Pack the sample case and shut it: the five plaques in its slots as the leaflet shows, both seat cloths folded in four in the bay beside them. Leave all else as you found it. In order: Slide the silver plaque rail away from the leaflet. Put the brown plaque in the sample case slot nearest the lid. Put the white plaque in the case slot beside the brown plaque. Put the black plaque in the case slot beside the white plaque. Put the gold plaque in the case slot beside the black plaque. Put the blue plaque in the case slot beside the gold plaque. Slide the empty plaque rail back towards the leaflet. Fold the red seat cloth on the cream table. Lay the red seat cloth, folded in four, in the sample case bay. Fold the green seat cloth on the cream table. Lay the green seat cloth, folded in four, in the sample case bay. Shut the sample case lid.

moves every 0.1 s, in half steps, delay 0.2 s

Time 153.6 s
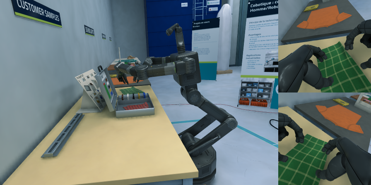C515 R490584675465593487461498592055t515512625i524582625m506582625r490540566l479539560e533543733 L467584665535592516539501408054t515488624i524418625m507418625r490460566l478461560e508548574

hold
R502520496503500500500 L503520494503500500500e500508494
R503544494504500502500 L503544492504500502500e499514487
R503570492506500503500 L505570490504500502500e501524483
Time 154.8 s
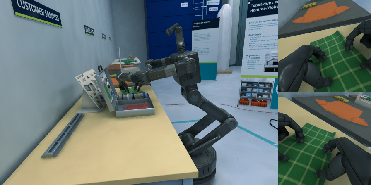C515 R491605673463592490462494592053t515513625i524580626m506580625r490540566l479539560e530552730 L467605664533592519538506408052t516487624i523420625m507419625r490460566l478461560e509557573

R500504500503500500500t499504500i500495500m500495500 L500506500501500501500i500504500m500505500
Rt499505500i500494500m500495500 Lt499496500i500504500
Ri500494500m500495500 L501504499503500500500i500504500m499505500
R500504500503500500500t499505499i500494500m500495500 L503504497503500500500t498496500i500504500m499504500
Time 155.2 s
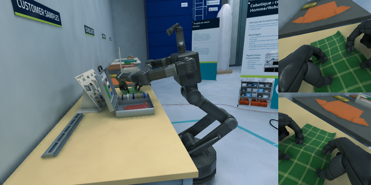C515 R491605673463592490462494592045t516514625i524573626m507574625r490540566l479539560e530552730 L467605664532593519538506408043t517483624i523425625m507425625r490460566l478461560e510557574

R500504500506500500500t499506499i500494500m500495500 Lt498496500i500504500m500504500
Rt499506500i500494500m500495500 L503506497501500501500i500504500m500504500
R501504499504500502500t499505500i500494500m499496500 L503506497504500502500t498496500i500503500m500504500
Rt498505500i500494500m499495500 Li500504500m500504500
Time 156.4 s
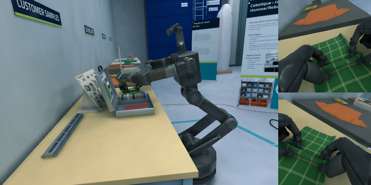C515 R490605673461592493462491592014t516526625i525553626m507558625r490540566l479539560e529552728 L467605664532592522538509408018t517472624i524439625m507438625r490460566l478461560e510558572

R503502497t500512497i497492497m499496498r500500499l500500499 Lt498495500i500504500m499504500
R503502497t501522494i496488495m499492496r500500497l500500497 L502502496t498495500i500504500m500504500
R503500497t502530490i495485494m499490495l501500497 L502502496t499495500i500504500m500504500
Rr500500497 Lt499494499i500504500m500505500
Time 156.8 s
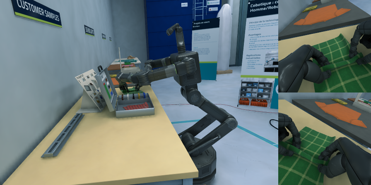C515 R490605673462592494462491592011t515528624i525552626m506555624r490540565l479539559e529552728 L467605664532592523538510408010t516468625i524444625m506441625r490460566l478461560e509558572

Rt503518493i496488495m499494497r500500497l501501497 Lt499494500i500505500m500505500
Rt503521492i495487494m499492497 Lt499493499i500505499m499500500
Rt503523491i494486494m499491496r500500497l500500498 Lt499496499m500501500
Rr500501497l500500498 Lt500486496i498507498m499507498r500499499l500500499
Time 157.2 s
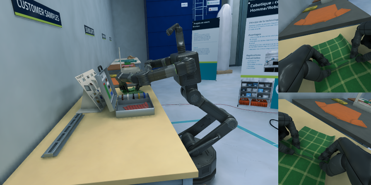C515 R490605673462592494462491592000t514535623i525549625m506552623r490540562l479539556e529552728 L467605664532592523538510408005t516466625i524447626m507444626r490460566l478461560e509558571

Rl500501498 Lt501477491i496511496m499512495r500500497l501500497
R501494499t503524491i493488495m499490496r500501498l500501498 L502496496t502470487i495514494m499514493
R501484499r500501498 L502486496r500500497l501499497
R501470499499500499500m499489495l500501499 L500472497497500500500r500500497l501499497
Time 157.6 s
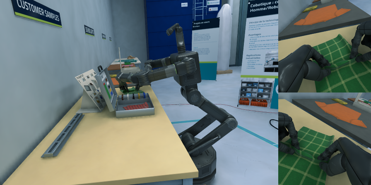C515 R491605673462592494462491592000t515535623i527547625m506552624r490541558l478540553e529552728 L467605664532592523538510408001t516464625i524449626m506447625r490460564l479461558e509558571

R503456500496500498500t503525490r500501499l500501499 L501456499497500500500t502473488i498516493r500500497
R504440499494500497500r500501499e506466513 L501440499493500498500r500500497l500500498
R504428499492498497500r500501499e509456513 L501428499492500497500m498510495r500500497l500500498
R501430499493500498500r499502499 L500430500492500497500t502472488i492512495m498512495l500500498
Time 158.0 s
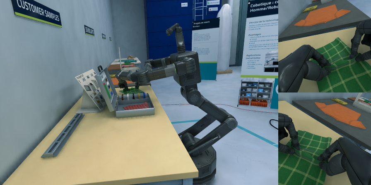C515 R491599674463593492462493592000t515535624i526547625m508551625r490542557l478541551e529550729 L467599664532592521538508408000t517463625i527450625m507448624r490460560l479460555e509556571

R501444499493500498500 L501444499494500497500r500499498l500499498
R501464499 L501464499496500498500t502472488i494514494m498511494
R501482499 Li497516493
Lr499499499l500499499
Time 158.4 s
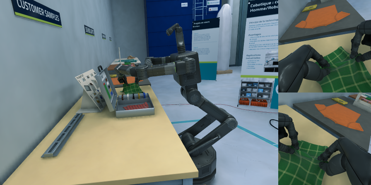C515 R491587673464593488462498593000t515535624i526547625m508551625r490543556l478542551e530543731 L467587664534593516538502407000t515463625i522449626m508449625r490460558l479460552e508547573

Li493512495m500511494
Lr500499499
Lr500498499
Li496515493
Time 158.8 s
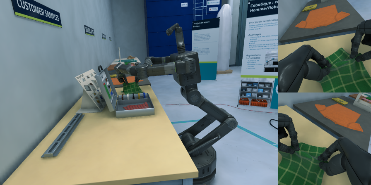C515 R490586673465593487462498593000t515535624i526547625m508551625r489543556l478542551e531542732 L467586664534593516538502407000t515462625i524450626m507449624r490459557l478459551e508546574

hold
hold
hold
hold
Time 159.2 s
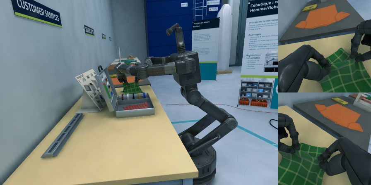C515 R490586673465593487462498593000t515535624i526547625m508551625r489543556l478542551e531542732 L467586664534593516538502407000t516462625i524450626m509449624r490457556l478458551e508546574

R503474497e501482501 L500474497e500480503
R503450497e501460501 L500448497
R503420497500498500500e506436503 L500418494500498500500
R503406497500496500500e512422505 L503406492500496500500
R502394493500492500500e520408504 L504392483500492500500
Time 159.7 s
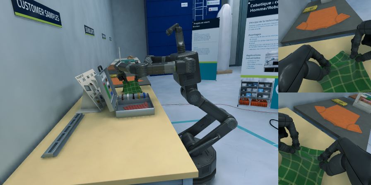C515 R490580673464593487462498593000t515535624i526547625m508551625r489543556l478542551e531539731 L467580664534593516538502407000t516462625i524450626m509449624r490457556l478458551e508543574

R501390489500486500500e530400503 L506388473500486500500e503432468
R498390480500476500500e540398502 L508388455501476501500e502428439
R495396467500468500500e540406496 L509396438500468500500e509432414
R487420441500466500500e514430479 L506420411500464500500e511446396
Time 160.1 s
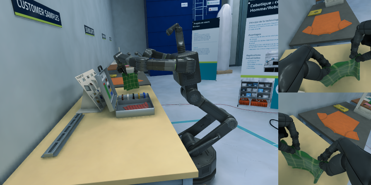C515 R490560672466593485456498590000t515535624i526547625m508551625r489543556l478542551e534521732 L468560661533593518544501410000t516462625i524450626m508449624r490457556l478458551e508531570

R482450417500466500500e482458459 L500450390500466500500e519462383
R475480401500468500500e459478445 L495478375501468499500e523480377
R472496394500470500500e452486438 L492494372501470499500e532490383
R473502392500470500500e451490434 L494500371500472500500e537498389
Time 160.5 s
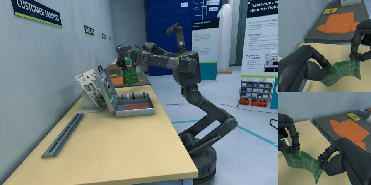C515 R487547660470593478437498578000t515535624i526547625m508551625r489543556l478542551e537507728 L468547644528593525563502423000t516461625i524450626m508449624r490457556l478458551e510520551

R475502391499470501500e451496431 L494502371500472500500e539500394
R475502391500470503500e454502431 L495500372500472500500e549504405
R473504392500472503500e457502428 L494502374500472500500e552504408
R472506391500472503500e458508427 L495502375499472501500
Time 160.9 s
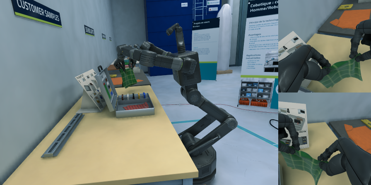C515 R482547639475593472423498564000t515535624i526547625m508551625r489543556l478542551e528504715 L466547619522593531577502437000t516461625i524450626m508449624r490457556l478458551e517519528

R472504388500470503500e459516424 L494502374500472503500t502473488
R470504387498470504500 L497502374500470503500
R470504387500470506500 L495502375500470503500
R470506387500470506500 L496502377500472506500
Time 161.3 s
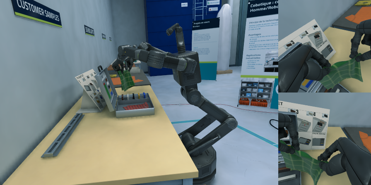C515 R476547617480593469412497547000t515535624i526547625m508551625r489543556l478542551e520505700 L464548595515593535588504453000t516461624i524450626m508449624r490457556l478458551e528520511

R470504387501470507500e479514420 L498500378501472507500e565516441
R469504385500470508500e483516418 L498502378501472507500e567514445
R471504384501470510500e486518410 L498500378501470507500
R469506382501470510500e489526410 L498502378501470507500
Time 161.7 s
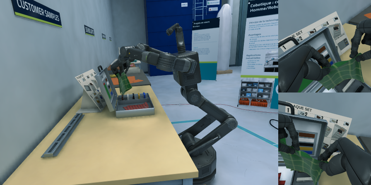C515 R469548594483593466404493529000t515535624i526547625m508551625r489543556l478542551e514508684 L462549570504593538596507471000t516461624i524450626m508449624r490457556l478458551e541524497

R468506384499470511500e493528409 L498500381500470508500
R466506385498470510500e498530405 L499502382500472508500
R469502391500472508500 L499500388501472510500
R475502409500476508500 L499500406501476507500
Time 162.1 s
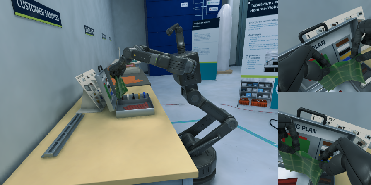C515 R463549571485592464401487509000t514535624i526547625m508551625r489543556l478542551e512511667 L461550546492592538599513491000t516461624i524450626m508449624r490457556l478458551e554528489

R485504435498484507500 L501500435500484506500
R490502468498492504500 L500498467500492503500
hold
hold
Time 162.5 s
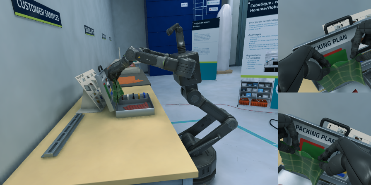C515 R459550554487592462402483495000t514535624i526547625m508551625r489543556l478542551e513516652 L460550529482591537598517505000t516461624i524450626m508449624r490457556l478458551e563531484

R501502504499500501500 L503496503
hold
hold
hold
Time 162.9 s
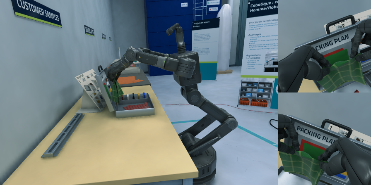C515 R458549554486591462402482494000t514535624i526547625m508551625r489543556l478542551e513516650 L460550528482591537598517506000t516461624i525450626m508449624r490457556l478458551e563531484

hold
hold
hold
hold
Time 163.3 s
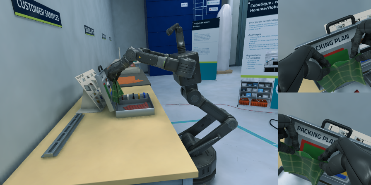C515 R458549553486591462402482494000t514535624i526547625m508551625r489543556l478542551e513516650 L460550528482591537598517506000t516461624i525450626m508449624r490457556l478458551e563531484

hold
hold
hold
hold
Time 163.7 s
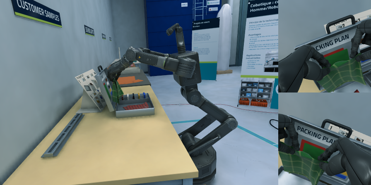C515 R458549553486591462402482494000t514535624i526547625m508551625r489543556l478542551e513516650 L460550528482591537598517506000t516461624i525450626m508449624r490457556l478458551e563531484

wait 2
R504522504 L506518503
R507544505 L508540503
R510566505 L510560502
R510572505e487548506 L511568503
R521576505500500497500e487554509 L521572505499500499500
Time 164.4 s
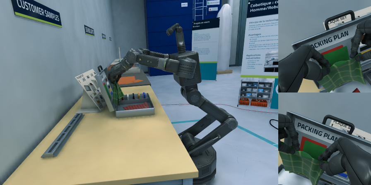C515 R459554553486591462402482494000t514535624i526547625m508551625r489543556l478542551e513518650 L460555528481591537598517506000t516461624i525450626m508449624r490457556l478458551e564532484

R532574506500500494500e487560506 L534570505499500496500
R551564508502500493500e490554509 L552560507499500493500
R565554509500500492500 L566552508500500492500
R573544509500500492500 L575546508502500490500
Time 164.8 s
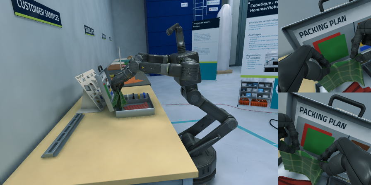C515 R463569554488592462401485494000t514535624i526547625m508551625r489543556l478542551e510527652 L465569528483592536599516506000t516461624i525450626m508449624r490457556l478458551e569536482

R575544508501500489500 L576546507501500489500
R572544508502500490500 L575544508501500489500
R569546508500500492500 L572544508500500492500
R566544508500500494500e499540499 L569544508502502493500
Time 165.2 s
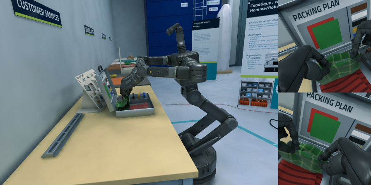C515 R477578555494592462401491494000t514535624i526547625m508551625r489543556l478542551e509534654 L479579529489592537599509507000t516461624i524450626m508449624r490457556l478458551e579539480

R566544508500500494500e500548497 L566544508500502494500
R563542508 L566544508
R563542508500498497500e503546494 L563544508500500497500
R558540507502498496500e505554493 L559542506502500496500
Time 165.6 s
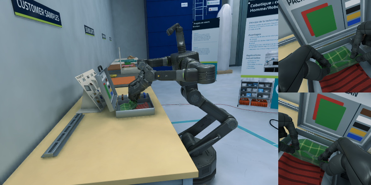C515 R489587555497593462400494494000t514535624i526547625m508551625r489543556l478542551e508541655 L490586530492592537600506506000t516461624i524450626m508449624r490457556l478458551e589541480

R549536507500500494500 L551538505500500494500
R537532505 L541532506
R529528506500500497500e507532496 L531526504i495514494e524506503
R520516504t503517494i496495498m498496497r500499502l500500501e506526497 L520516504500502497500t501482493i497507497m498504497r500501502l500501501e515508502
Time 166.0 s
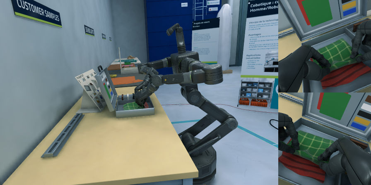C515 R501596556500593463400497494000t514535624i526547625m508551625r489543556l478542551e509550654 L502596531495593538600503507000t516461625i524450626m508449624r490457556l478458551e599542480

Rt501502499i498508501m499508500r501498505l500499503 L508506503t500500498i500493500m499492500r500501504l501502506
Rt501491501i499522502m499517501r501496507l501497506 Lt499513500i501484501m499483501r500503507l501502505
Rt501488501i499521500m499517501r500498507l501498506 Lt499516500i500482499m499482501r500502507l500501503
Ri499517499 Lt499514501i500487499m499488501r500501505l500500502
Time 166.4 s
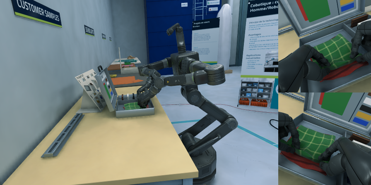C515 R504599557500593463400498494003t514536623i524551626m507556624r490542559l478541553e510555654 L505599531496593538600502506001t516461623i524445626m507445624r490458559l479460554e602543481

Rt500495500i499506498m500504500r500501503 Lt500505500i500495499m499496500r500500502
Rt500499500r500500502l500500502 Lr500500502l500500502
R499496501t500499500 L501494504t500501500i500499500m500499500
R499480501t500495500i500504500m500504500 L501480501t500505500i500496500m500496500l500500502
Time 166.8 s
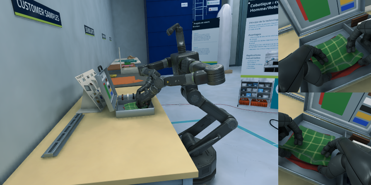C515 R504599557501593463400498494031t515524624i524570625m506570625r490540565l478539558e510555654 L505599531496593538600502506031t515476624i524430625m506430625r490460565l478461557e602543481

R497466503t500497500i500503500m500503500 L497466500t500503500i500497500m500497500
R480468502499500499500t500492500i500508500m500508500 L481468493t500508500i500493500m500493500l501500501
R464488502500500497500t500491500i500509500m500509500 L464486487500500497500t500509500i500491500m500491500
R464514502 L465514485
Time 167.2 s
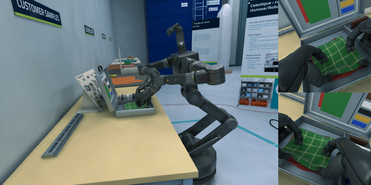C515 R503595557501593463400498494038t515521624i523573625m506573625r490540566l478539560e510554654 L505595531496593538600502506038t515479624i524427625m506427625r490460566l478461559e602543481

R477534502 L478534490
R493542501 L493540498i500499500
R500532503500500500500e503512500 L500532503
R504500502 L503500503
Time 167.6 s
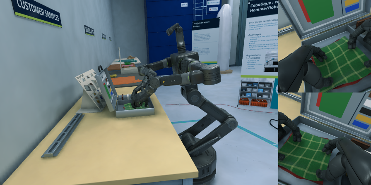C515 R497599557502593463400500494054t515512624i524581625m506582625r490540566l478539560e510555655 L499599528498593538600500506054t515488624i524418625m506418625r490460566l479461559e596542480

R501464501 L501464501
R501432501 L501430501
R501412501e493454495 L501412501
R503418503e495450494 L503418503
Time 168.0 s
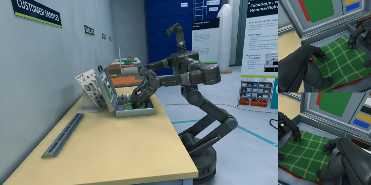C515 R497597557502593463400500494054t515512624i524581625m506582625r490540566l478539560e510555655 L499597528497593538600500506055t515488624i524418625m506418625r490460566l479461559e596542480

R501436501e496450496 L503436503
R501464501e499466496 L503464503
R501484501 L500484503
hold
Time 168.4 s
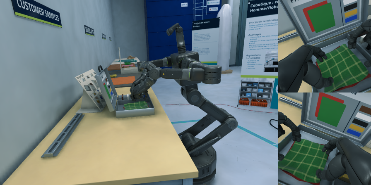C515 R497583557502593463400500494055t515512624i524581625m506582625r490540566l478539560e508546655 L499583528497593538600501506055t515488624i524418625m506418625r490460566l479461559e597542480

R501498501
L501498501
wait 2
R501498504 L501498504
hold
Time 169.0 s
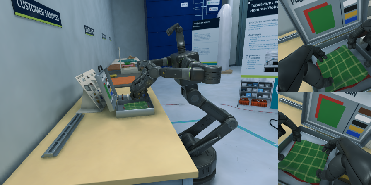C515 R497582557502593463400500494055t515512624i524581625m506582625r490540566l478539560e508544655 L499582528497593538600500506055t515488624i524418625m506418625r490460566l479461559e597542480

hold
hold
R503496503 L503496503
R503484503e510536493 L503484503e503476500
R504464502499500501500e525562486 L503464503e504444499
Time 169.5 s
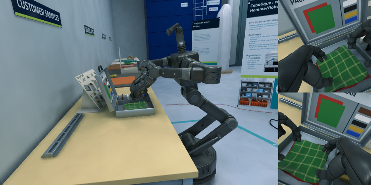C515 R497582557502593463400500494055t515512624i524581625m506582625r490540566l478539560e508544655 L499582529497593538600500506055t515488624i524418625m506418625r490460566l479461559e597542480

R504450502e539568478 L503450503e503424500
R503448503e550558471 L503448503e501426499
R500458503e555550469 L501456501e500432500
R499474501e558550466 L499472501e497446500
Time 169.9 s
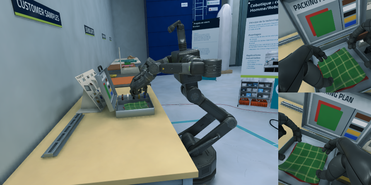C515 R497575557502593462400499494055t515512624i524581625m506582625r490540566l478539560e512553653 L499575529497593538600501506055t515488624i524418625m506418625r490460566l479461559e597533480

R499492501500500500500e550550469 L499492501e497466500
R500502503e529536479
hold
R500496503500500500500
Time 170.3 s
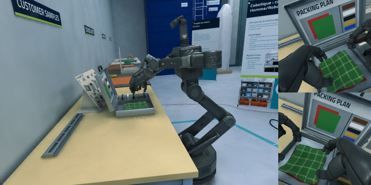C515 R497571557502593463400500494055t515512624i524582625m506582625r490540566l478539560e523563648 L499571529497593538600500506055t515488624i524418625m506418625r490460566l479461559e596523480

hold
hold
B498501506
B495504517
